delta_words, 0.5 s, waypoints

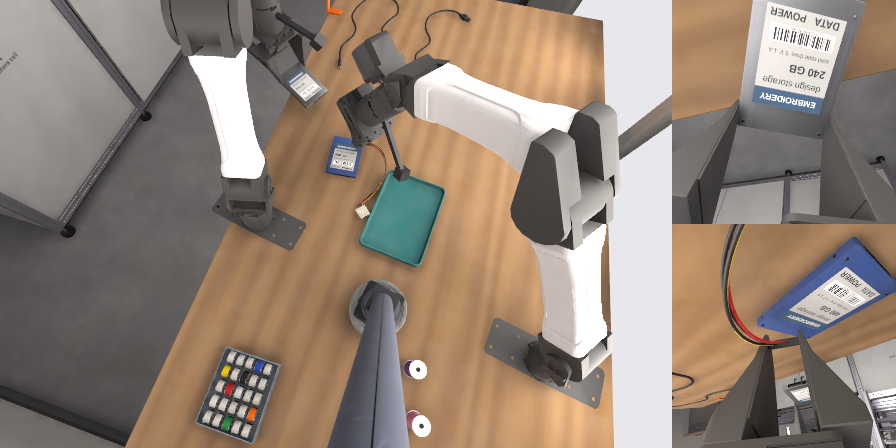R 55 584 442, -36 85 39, -78 -4 -63, 23. L -103 552 618, 4 100 3, -70 5 -71, 69. Camera 621, 0 92 39, 100 0 0

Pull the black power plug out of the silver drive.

R left 61 down 4 away 5 tipaway 5 cw 5 tipleft 2 close 10 L right 30 up 1 near 10 tipnear 6 cw 5 tipright 2 close 10
